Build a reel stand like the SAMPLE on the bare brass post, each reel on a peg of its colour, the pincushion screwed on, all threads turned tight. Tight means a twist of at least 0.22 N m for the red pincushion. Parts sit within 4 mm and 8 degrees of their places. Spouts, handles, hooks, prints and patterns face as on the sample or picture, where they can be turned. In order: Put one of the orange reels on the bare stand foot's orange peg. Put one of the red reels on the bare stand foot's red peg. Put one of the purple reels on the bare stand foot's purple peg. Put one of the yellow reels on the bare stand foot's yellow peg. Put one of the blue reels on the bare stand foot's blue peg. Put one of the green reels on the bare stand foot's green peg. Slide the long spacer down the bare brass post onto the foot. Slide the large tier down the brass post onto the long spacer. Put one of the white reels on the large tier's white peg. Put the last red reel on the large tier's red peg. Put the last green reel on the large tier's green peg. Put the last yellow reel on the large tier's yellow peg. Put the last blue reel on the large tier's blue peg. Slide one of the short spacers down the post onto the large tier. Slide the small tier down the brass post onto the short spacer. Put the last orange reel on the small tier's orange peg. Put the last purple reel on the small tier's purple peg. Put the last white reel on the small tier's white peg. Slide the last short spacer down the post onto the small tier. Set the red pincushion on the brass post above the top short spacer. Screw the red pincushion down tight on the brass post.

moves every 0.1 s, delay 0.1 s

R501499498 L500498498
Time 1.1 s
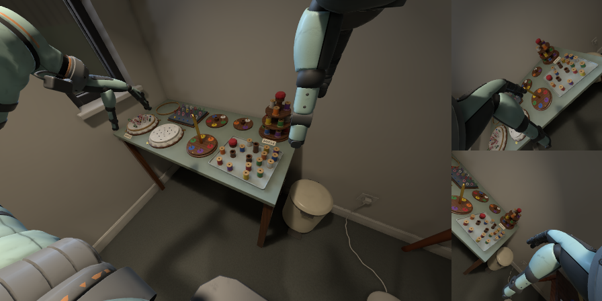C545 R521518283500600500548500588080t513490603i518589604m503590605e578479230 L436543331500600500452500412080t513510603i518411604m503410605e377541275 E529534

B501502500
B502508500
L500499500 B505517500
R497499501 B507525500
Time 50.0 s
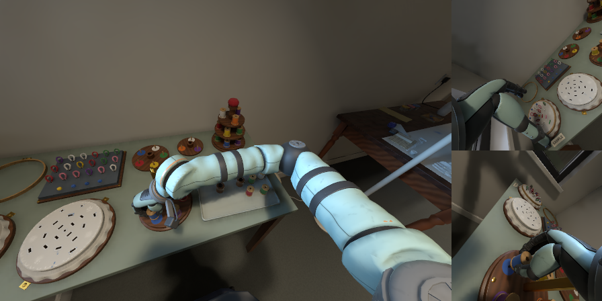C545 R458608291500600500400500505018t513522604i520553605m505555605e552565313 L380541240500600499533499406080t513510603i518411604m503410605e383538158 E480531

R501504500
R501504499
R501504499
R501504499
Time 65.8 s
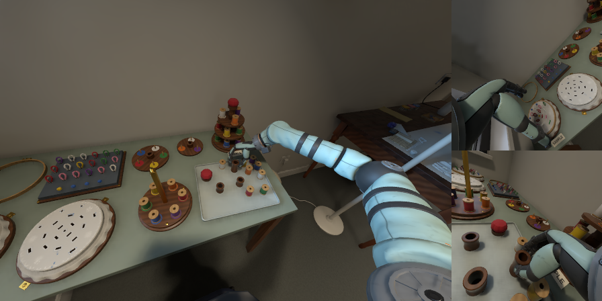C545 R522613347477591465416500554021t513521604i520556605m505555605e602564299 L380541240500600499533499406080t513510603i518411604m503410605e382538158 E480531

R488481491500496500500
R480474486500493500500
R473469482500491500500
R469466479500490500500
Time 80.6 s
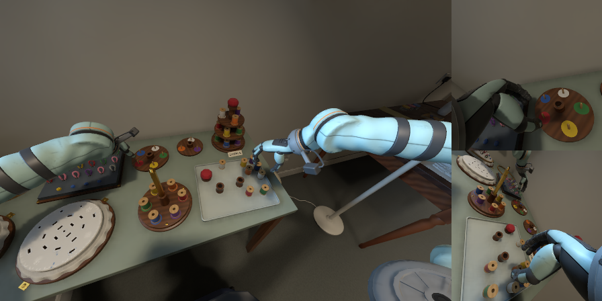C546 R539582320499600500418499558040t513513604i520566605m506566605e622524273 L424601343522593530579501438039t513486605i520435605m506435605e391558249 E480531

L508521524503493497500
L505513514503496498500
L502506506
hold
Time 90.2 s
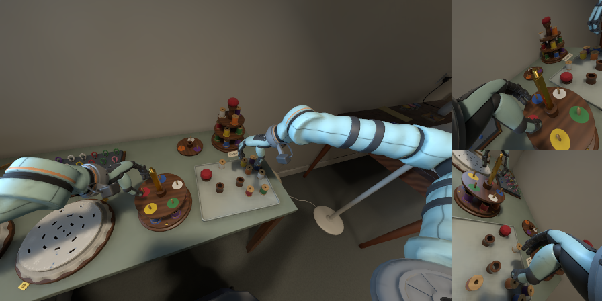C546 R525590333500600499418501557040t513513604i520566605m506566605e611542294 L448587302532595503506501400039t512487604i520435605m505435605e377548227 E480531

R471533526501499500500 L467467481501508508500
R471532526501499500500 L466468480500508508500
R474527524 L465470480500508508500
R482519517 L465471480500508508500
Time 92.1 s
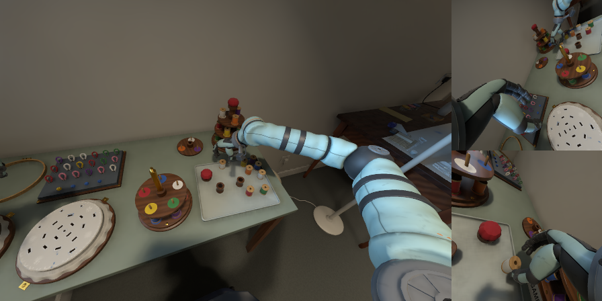C546 R508609350500600500416500554040t513513604i520566605m506566605e594558305 L404557280501600500474500404039t512487604i520435605m505435605e377521187 E480531

R500511498t499503500i500497500m500497500
R500513499t499505500i500495500m500495500
R501513499i500495500m500495500
R500509499t500504500i500495500m500495500
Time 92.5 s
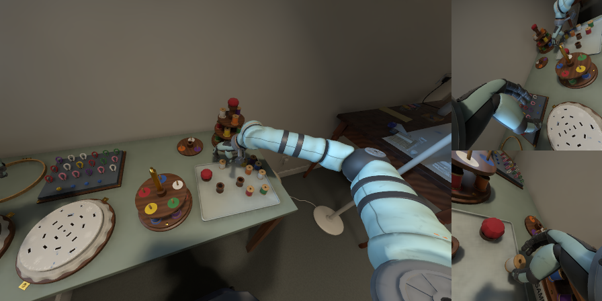C546 R508614349500600500416500554035t513515604i520563605m506563605e594561305 L404557280501600500474500404039t512487604i520435605m505435605e377521187 E480531

R500505499500501501500t500503500i500495500m500495500
R501502499t500503500i500495500m500495500
R501500499500500500500t500503500i500495500m500495500
Rt500503500i500494500m500495500
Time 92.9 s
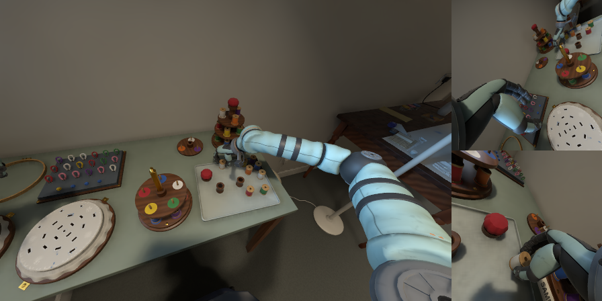C546 R508617349500600500416500555024t513520604i520556605m506557605e593563304 L404557280501600500474500404039t512487604i520435605m505435605e377521187 E480531

Rt500499500i499496500m500500499
Rt501506499i499498499m500498499
Rt501513497i499496498m500495498
R500498499t501511498i499497499m500496499
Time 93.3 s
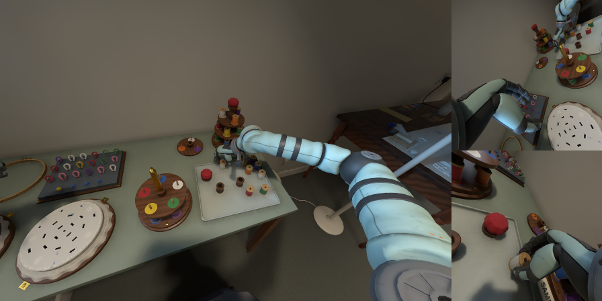C546 R508617349500600500416500555023t512519604i520554606m506555605e593563305 L404557280501600500474500404039t512487604i520435605m505435605e377521187 E480531

R500494498t501510498i499496499m499495499
R498489496t501510498i499495499m499495498
R491478489t501512497i499493498m500493497
R483469482
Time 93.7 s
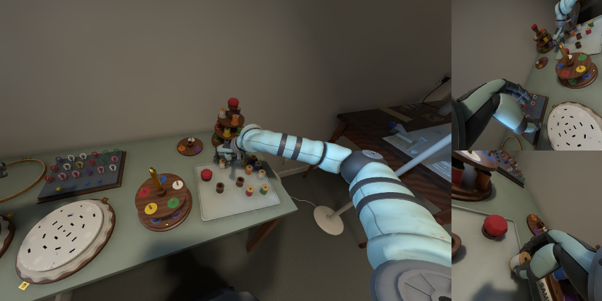C546 R508615349500600500416500555021t513521604i520554606m505555605e593562305 L404557280501600500474500404039t512487604i520435605m505435605e377521187 E480531

R477464477t501513497i499493498
R472464473t501515497i499492498m500493498
R469469469t501517495i499491497m499492497
R467474466
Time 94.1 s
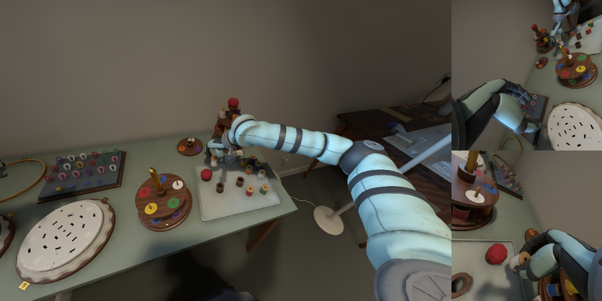C546 R496599338500600500416500555020t513521604i520554605m506554605e587555309 L404557280501600500474500404039t512487604i520435605m505435605e377521187 E480531

R465480464
R464485464
R465489464
R467492466
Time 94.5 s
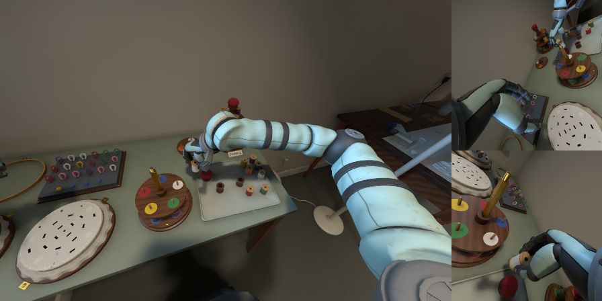C546 R482592324500600500416500555019t512521604i521553605m505554605e576553313 L404557280501600500474500404039t512487604i520435605m505435605e377521187 E480531

R477496476
R489498487
R497499495 L502498499
hold
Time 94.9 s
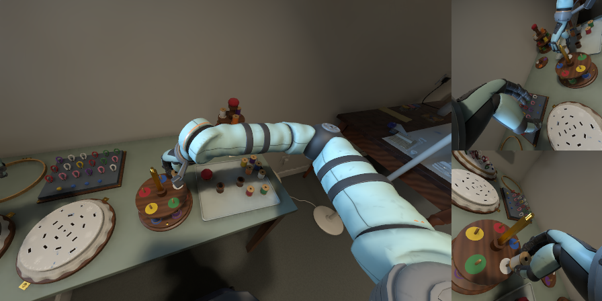C546 R472591313500600500416500555019t512522604i521553605m505554605e565552315 L404557280501600500474500404039t512487604i520435605m505435605e378521187 E480531

R501499499
hold
hold
R501500500
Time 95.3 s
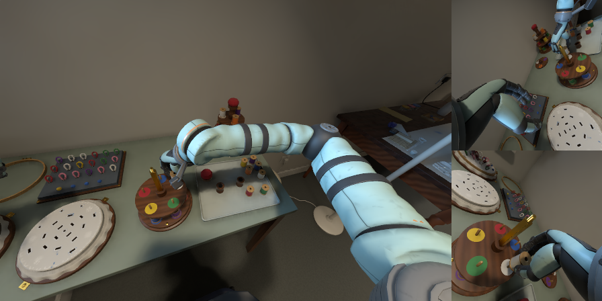C546 R471591313500600500416500555019t512522604i521553605m505554605e564552315 L404557280501600500474500404039t512487604i520435605m505435605e377521187 E480531

R502502500500499500500
R502503499
R501504499
R501504499
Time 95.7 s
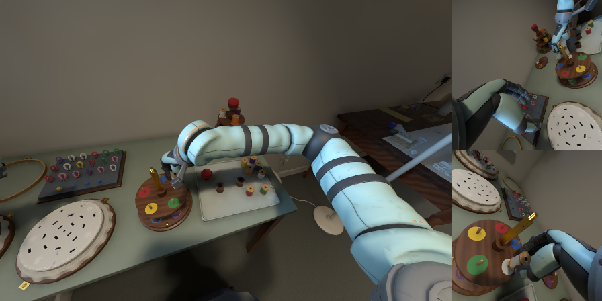C546 R472592313500600500416500554019t512522604i521553605m505554605e565553315 L404557280501600500474500404039t512487604i520435605m505435605e377521187 E480531

R501504499
R501504499
R501504499
R501504499
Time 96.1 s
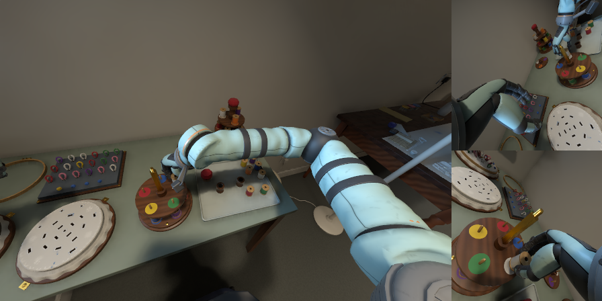C546 R471595313500600500416500554019t512522604i521553605m505554605e565555314 L404557280501600500474500404039t512487604i520435605m505435605e377521187 E480531

R501504500t501512497i498494498m500494498
R502504500t500504499i499498499m500498499
R502504499t500499500i500501500m500501500
R501502499t500499500m500501500
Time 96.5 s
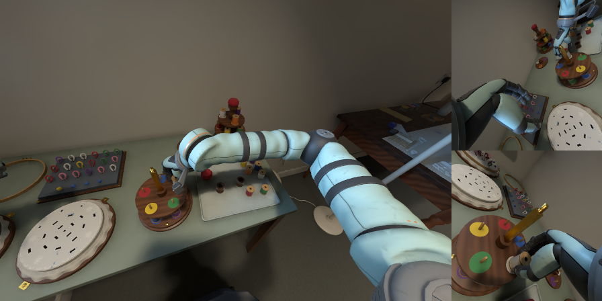C546 R472597313500600500416500554021t512520604i520554605m505555605e565557314 L404557280501600500474500404039t512487604i520435605m505435605e377521187 E480531

Rt500499500i500502500m500502500
Rt500498500i500502500m500502500
Rt500495500i500507500m500507500
Rt501493500i500509500m500509500
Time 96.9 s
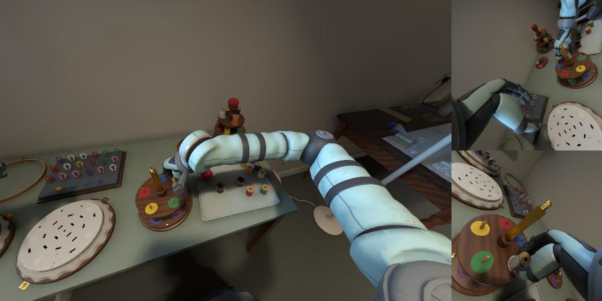C546 R471598313500600500416500554025t512519604i521556605m505557605e565557314 L404557280501600500474500404039t512487604i520435605m505435605e377521187 E480531

Rt501495500
Rm501504500
hold
R501495499500497500500
